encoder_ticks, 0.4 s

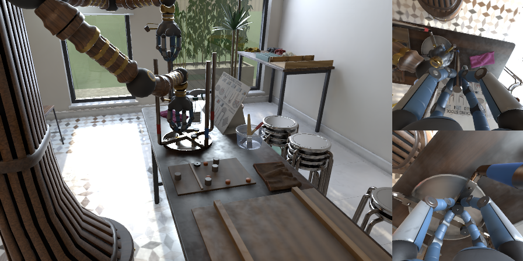R joints -14 42 -57 59 35 -86 56, 606 216 67, 0 0 -100, 100 9 0, 28, tips 0 -23 179, 23 0 179, -1 25 179, -24 -1 179. L joints 66 85 -90 122 86 -93 21, 571 314 424, 0 0 -100, -82 57 0, 14, tips 0 16 179, 17 0 179, 0 -17 180, -17 0 179. Torso joints 501. Base. Camera 301 -1199 685, 24 88 -40, 96 -26 1
1891,2530,1395,2723,2443,1066,2680,28,0,-23,179,23,0,179,-1,25,179,-24,-1,179,2794,3017,1029,3434,3026,988,2289,14,0,16,179,17,0,179,0,-17,180,-17,0,179,501,0,0,2048

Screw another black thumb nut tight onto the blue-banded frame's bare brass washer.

1918,2565,1303,2724,2508,1090,2232,48,0,-34,179,34,0,179,0,34,178,-36,0,178,2794,3017,1030,3434,3027,987,2289,0,-2,4,172,4,0,172,-3,1,170,2,1,168,500,0,0,2048
